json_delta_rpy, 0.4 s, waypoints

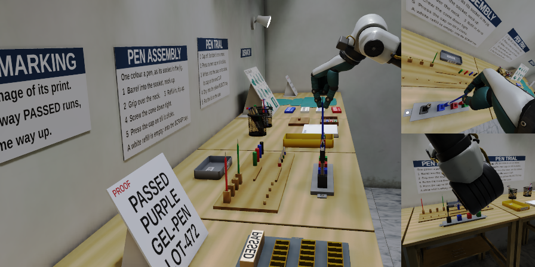R 446 -390 231, 8 -4 -100, 89 -46 9, 0, tips 15 38 124, 16 55 126, 6 44 72, -10 41 63, -21 39 57. Base. Camera 381 800 394, 33 -92 -20, -94 -33 -5

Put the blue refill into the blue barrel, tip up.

{"arm": {"position": {"x": 0.0, "y": 0.2, "z": -13.0}, "thumb": {"thumb_x": -0.3, "thumb_y": 2.1, "thumb_z": -0.7}, "index": {"index_x": 0.2, "index_y": -2.4, "index_z": -0.7}, "middle": {"middle_x": 0.0, "middle_y": -0.1, "middle_z": 0.2}, "ring": {"ring_x": -0.1, "ring_y": -0.1, "ring_z": 0.7}, "little": {"little_x": 0.3, "little_y": 0.0, "little_z": -0.1}}, "base": {"forward": -0.1, "left": -0.2, "turn_left": 0.0}}
